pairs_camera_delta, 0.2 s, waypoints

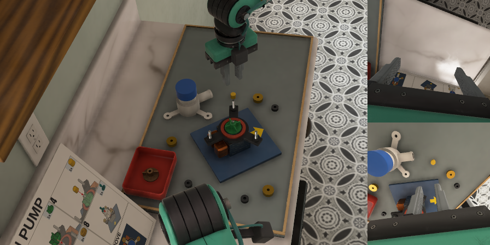R 117 -110 1159, 11 62 78, 87 -43 23, 24. L 34 249 783, 10 62 78, -11 79 -61, 110. Base. Camera 980, -10 -61 -78

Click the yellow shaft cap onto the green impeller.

R: position x=+4 y=+0 z=+45 rotation rx=+0.1 ry=-1.8 rz=-2.5 | L: position x=-1 y=+0 z=+0 | base forward=+0 left=+0 turn_left=+0.0
